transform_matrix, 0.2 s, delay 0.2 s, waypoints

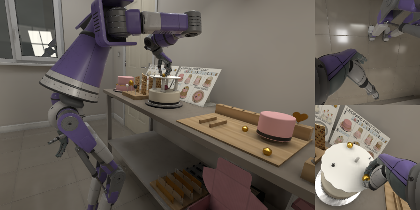R 430 -7 1014, 0 1 -100, 99 -15 -1, 17, tips 14 31 124, 23 63 125, 6 62 125, -10 43 56. L -192 225 534, -69 -60 -40, -40 -14 90, 96, tips 15 12 123, 21 -106 124, 4 -106 125, -13 -107 122. Base. Camera -232 -890 1079, 56 79 -24, 82 -57 6
right matrix: 0.150 0.989 -0.004 0.430 0.989 -0.150 0.010 -0.007 0.009 -0.006 -1.000 1.014; gripper: 0.017; thumb: 0.014 0.031 0.124; index: 0.023 0.063 0.125; middle: 0.006 0.062 0.125; ring: -0.010 0.043 0.056
left matrix: 0.605 -0.400 -0.688 -0.192 -0.783 -0.145 -0.605 0.225 0.142 0.905 -0.401 0.534; gripper: 0.096; thumb: 0.015 0.012 0.123; index: 0.021 -0.106 0.124; middle: 0.004 -0.106 0.125; ring: -0.013 -0.107 0.122
base: 0.000 0.000 0.000

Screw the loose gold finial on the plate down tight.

right matrix: 0.889 0.457 -0.005 0.430 0.457 -0.889 -0.002 -0.006 -0.006 -0.001 -1.000 1.014; gripper: 0.002; thumb: 0.018 0.053 0.116; index: 0.022 0.052 0.122; middle: 0.006 0.053 0.121; ring: -0.010 0.042 0.056
left matrix: 0.605 -0.403 -0.687 -0.192 -0.783 -0.145 -0.604 0.225 0.144 0.904 -0.403 0.535
